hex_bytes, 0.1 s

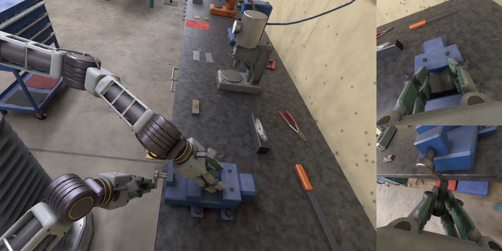R -67 591 284, 51 70 49, -3 59 -81, 16. L 145 515 285, 70 71 -1, -3 1 -100, 50. Camera 599, 10 73 68, 99 -13 0

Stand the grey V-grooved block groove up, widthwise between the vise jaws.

800800800800800800E48800800800800800800A54
